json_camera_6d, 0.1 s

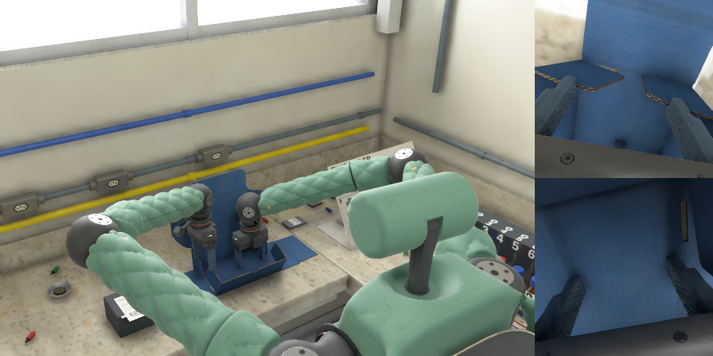R -56 276 1922, -1 89 45, 82 -25 52, 80. L -194 253 1786, 5 93 37, -55 -28 78, 89. Base. Camera 1121, 1 -89 -45
{"right": {"position": [-0.056, 0.276, 1.922], "rotation": [-0.574, -0.372, 0.730, 0.819, -0.251, 0.516], "gripper": 0.080}, "left": {"position": [-0.194, 0.253, 1.786], "rotation": [-0.831, 0.245, -0.499, -0.553, -0.280, 0.785], "gripper": 0.089}, "base": [0.000, 0.000, 0.000]}

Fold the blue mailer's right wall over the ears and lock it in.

{"right": {"position": [-0.056, 0.289, 1.928], "rotation": [-0.577, -0.370, 0.729, 0.817, -0.253, 0.518], "gripper": 0.080}, "left": {"position": [-0.197, 0.261, 1.794], "rotation": [-0.832, 0.246, -0.497, -0.552, -0.285, 0.784], "gripper": 0.082}, "base": [0.000, 0.000, 0.000]}
